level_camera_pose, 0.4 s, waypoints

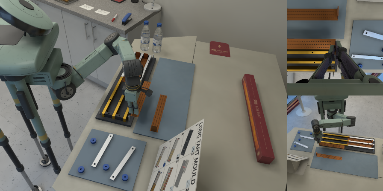R -1 809 735, 6 100 -1, -25 0 -97, 2. Base. Camera 933, 4 69 72, 100 -5 0
R500702434506600499475500403002 B500500500

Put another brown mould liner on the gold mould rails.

R468703447521598496476501403000
